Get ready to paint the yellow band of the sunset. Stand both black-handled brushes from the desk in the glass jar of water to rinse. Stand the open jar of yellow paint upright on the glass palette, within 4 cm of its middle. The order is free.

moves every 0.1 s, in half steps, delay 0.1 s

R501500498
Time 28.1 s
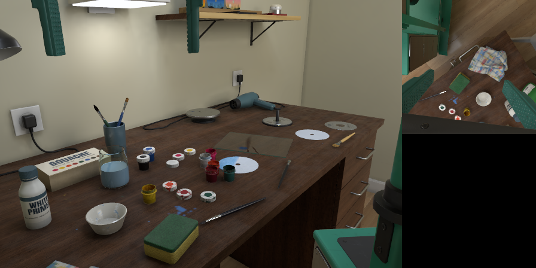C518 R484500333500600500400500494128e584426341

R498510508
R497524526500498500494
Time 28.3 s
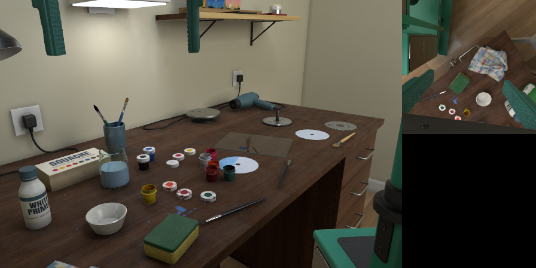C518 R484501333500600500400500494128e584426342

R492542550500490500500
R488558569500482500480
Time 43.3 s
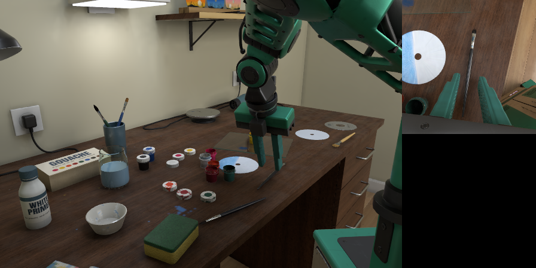C518 R546579436521593531583500444034e525476322

hold
hold
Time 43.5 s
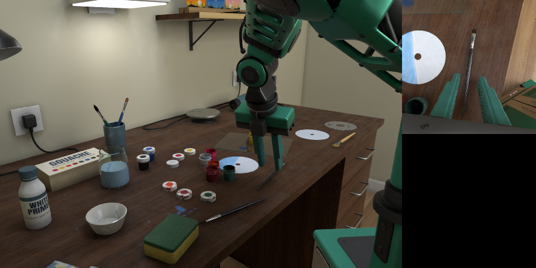C518 R546579436521593531583500444034e525476322

R500518500502500501500
R499536502
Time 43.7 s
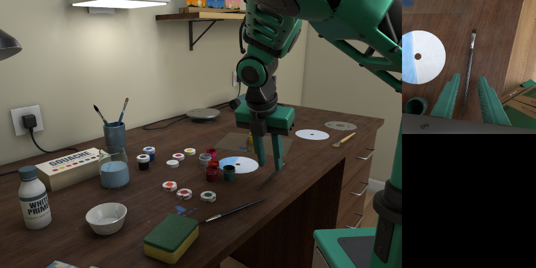C518 R546579436521593531583500444034e525476322

R501542502
R502532501
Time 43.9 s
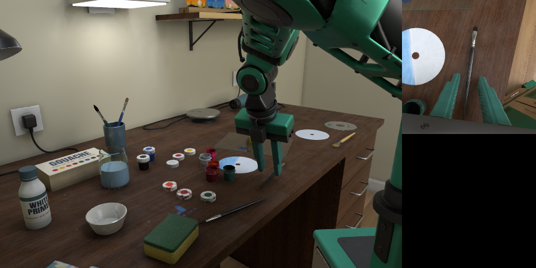C518 R546585437521593531583500444034e523480323

R500518500
hold
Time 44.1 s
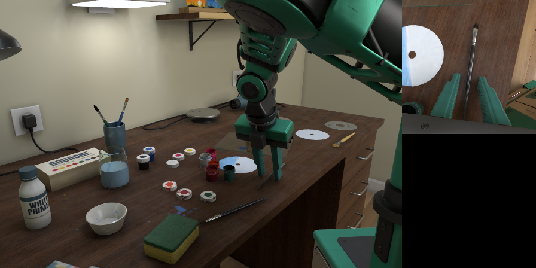C518 R546588437521593531583500444034e522481324

hold
R501498498500500500466
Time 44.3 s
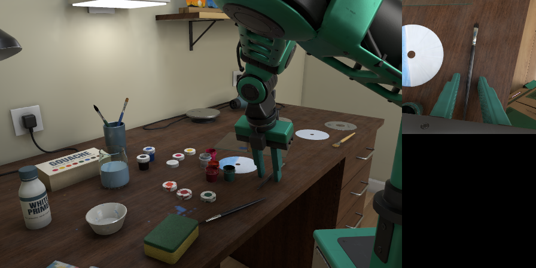C518 R546588437521593531583500444034e522481324

hold
hold
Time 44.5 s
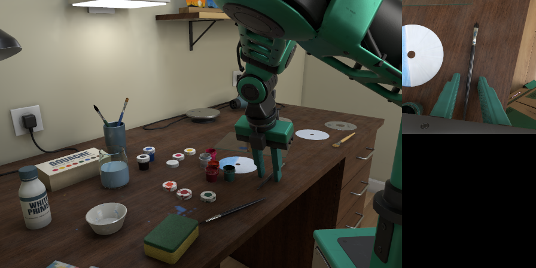C518 R546588437521593531583500444034e522481324

hold
hold
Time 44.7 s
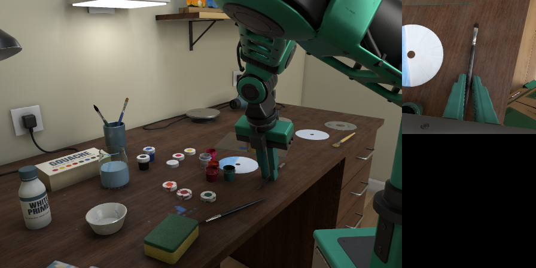C518 R546588437521593531583500444007e522481324

hold
R499494498
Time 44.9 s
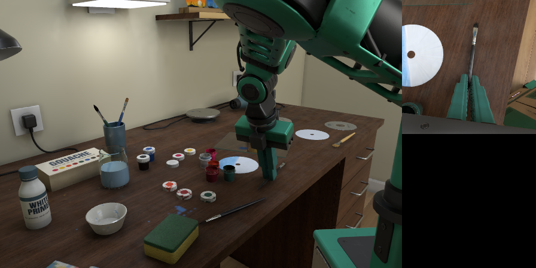C518 R546588437521593531583500444007e522481324

R497476497e494502519
R493452496e504486516
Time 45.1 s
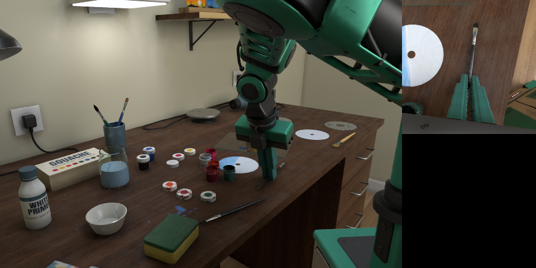C518 R546587437521593531583500444007e522481324

R479428494498504506500e519458522
R462412493495508511500e532436534
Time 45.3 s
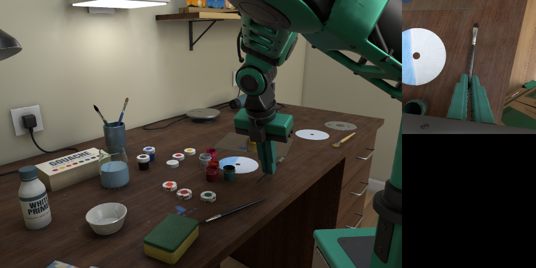C518 R545582437520593531583501444007e523479323

R443412494489512516500e537426550
R425416493486514521500e541420568
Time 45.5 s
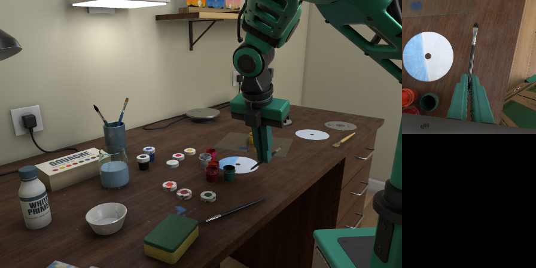C518 R539570436515595527580504440007e530468324

R410432493485516525500e539428580
R398442491483518529500e539434588
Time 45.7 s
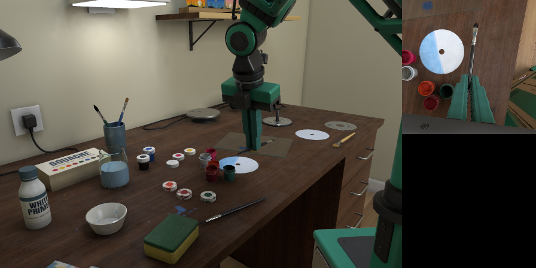C518 R532564436511597523577506437007e533464326

R395452490483520530500e535444594
R396454491482520532500e533454595
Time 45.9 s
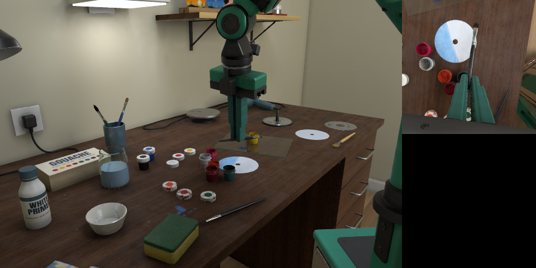C518 R522559435503599517572510431007e538456331

R396454493482520532500e528462596
R398454493482518532500e525472593
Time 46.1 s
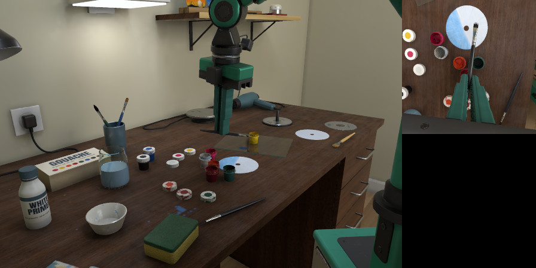C518 R511554434493599511565513425007e542451338

R402456492483518530500e518482589
R404458493483520530500e513488585
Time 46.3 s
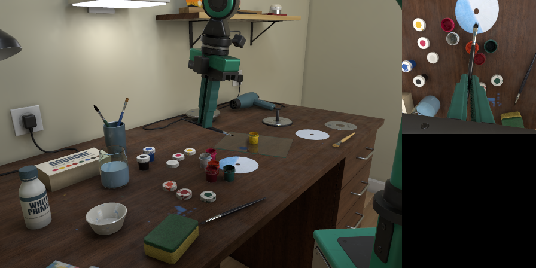C518 R501550434483598506559515420007e546447344

R406460496482520532500e508496579
R407460496482520532500
